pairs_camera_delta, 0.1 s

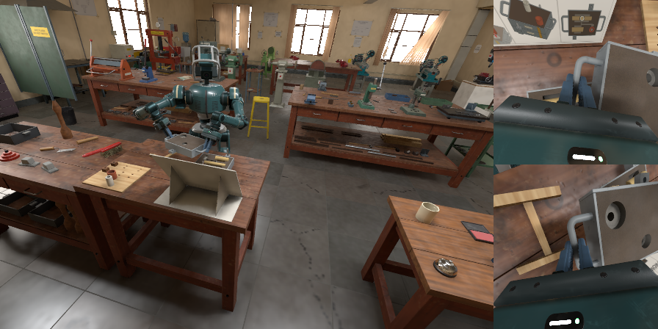R -494 -177 1445, 42 80 44, 80 -9 -60, 12. L -241 -84 1318, -35 94 1, -85 -32 43, 12. Base. Camera 788, 6 -85 -52

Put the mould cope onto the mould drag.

R: position x=+3 y=-6 z=-2 rotation rx=-0.2 ry=+0.8 rz=-0.3 grip=-11 | L: position x=+0 y=-7 z=+0 rotation rx=-0.4 ry=-0.3 rz=+0.0 grip=-12 | base forward=+3 left=-10 turn_left=+5.9
